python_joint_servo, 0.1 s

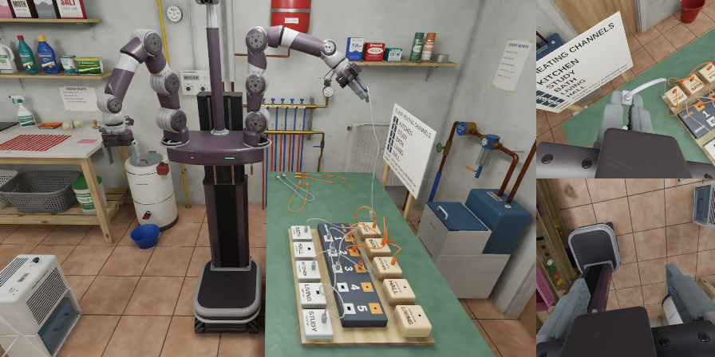R joints 31 1 8 131 0 40 -31, 285 -325 318, 0 0 -100, 0 -100 0, 94. L joints 84 0 -11 115 22 33 -54, 150 611 553, 28 67 -69, 74 -60 -30, 12. Torso joints 893. Base. Camera 1333 228 823, -88 1 -48, 0 100 1
right.servo_j([0.544, 0.019, 0.137, 2.288, 0.001, 0.697, -0.545])
right.gripper.move(0.094)
left.servo_j([1.468, -0.004, -0.187, 2.003, 0.389, 0.570, -0.948])
left.gripper.move(0.012)
torso.move(0.893)
base.move(0.000, 0.000, 0.000)

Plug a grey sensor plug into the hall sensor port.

right.servo_j([0.546, 0.020, 0.137, 2.286, 0.001, 0.697, -0.546])
left.servo_j([1.486, 0.010, -0.185, 1.987, 0.408, 0.558, -0.962])
left.gripper.move(0.000)
